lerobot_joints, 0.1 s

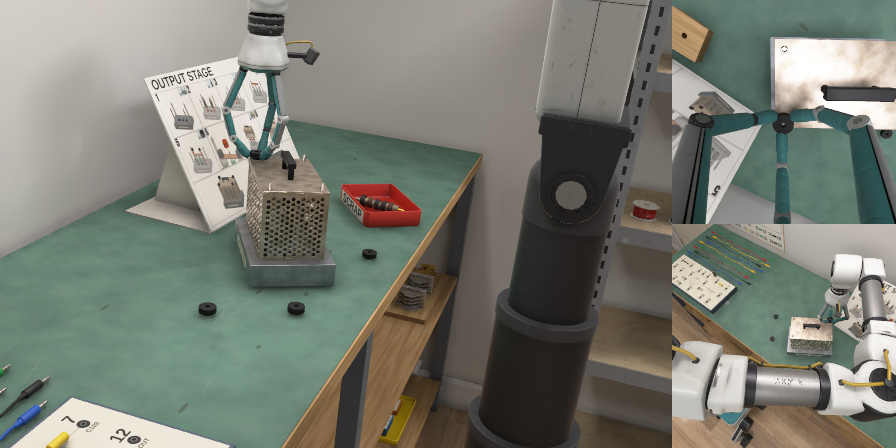R joints 63 58 -73 88 -104 83 117, 526 -315 174, 0 0 -100, -5 100 0, 19, tips 0 -15 197, 13 7 198, -17 6 199. Torso joints 541. Base. Camera 8 906 560, 27 -89 -36, -94 -32 9
{"j1.pos": 63.5, "j2.pos": 57.7, "j3.pos": -73.3, "j4.pos": 88.3, "j5.pos": -104.3, "j6.pos": 83.5, "j7.pos": 116.8, "grip.pos": 11, "thumb_x.pos": 0.0, "thumb_y.pos": -15.4, "thumb_z.pos": 197.0, "index_x.pos": 12.9, "index_y.pos": 7.4, "index_z.pos": 197.7, "middle_x.pos": -16.8, "middle_y.pos": 6.4, "middle_z.pos": 198.7, "t1.pos": 541.4, "forward.pos": 0.0, "left.pos": 0.0, "turn_left.pos": 0.0}

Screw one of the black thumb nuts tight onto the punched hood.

{"j1.pos": 61.9, "j2.pos": 57.4, "j3.pos": -71.0, "j4.pos": 88.3, "j5.pos": -105.1, "j6.pos": 84.6, "j7.pos": 151.3, "grip.pos": 3, "thumb_x.pos": 0.0, "thumb_y.pos": -1.7, "thumb_z.pos": 192.3, "index_x.pos": -6.0, "index_y.pos": -2.6, "index_z.pos": 189.7, "middle_x.pos": 6.1, "middle_y.pos": -4.7, "middle_z.pos": 189.1, "t1.pos": 541.5, "forward.pos": 0.1, "left.pos": 0.0, "turn_left.pos": 0.0}
